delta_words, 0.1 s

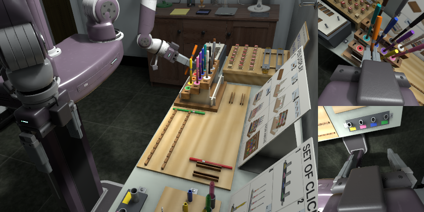R -235 364 402, 0 100 0, -35 0 -94, 94. L 97 507 1073, 84 54 -2, 7 -14 -99, 8. Base. Camera 1459, -4 56 83, 100 8 0

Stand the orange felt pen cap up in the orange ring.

R away 1 tipaway 0 L right 26 down 10 near 2 tipaway 2 cw 7 tipright 8 close 8 B500500500
